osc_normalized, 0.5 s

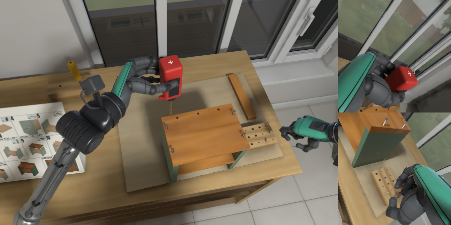R 571 -197 188, -1 0 -100, 60 80 0, 10, tips 17 29 106, 18 65 108, 7 43 74, -10 41 66, -21 39 59. L 573 205 480, 38 -90 -23, -92 -39 1, 37, tips 15 -19 125, 21 -71 126, 4 -71 125, -12 -72 122, -27 -67 109. Base. Camera 245 174 880, 50 4 -87, 10 -100 1

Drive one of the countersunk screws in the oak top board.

[0.000, 0.000, 0.000, 0.000, 0.000, 0.000, 0.80, 0.000, 0.000, 0.000, 0.000, 0.000, 0.000, 0.000, 0.000, 0.000, 0.000, 0.000, 0.000, 0.000, 0.000, 0.000, -0.012, 0.020, -0.223, 0.034, 0.017, 0.131, 0.53, 0.000, 0.000, 0.000, 0.000, 0.000, 0.000, 0.000, 0.000, 0.000, 0.000, 0.000, 0.000, 0.000, 0.000, 0.000, -0.001, 0.000, 0.000]
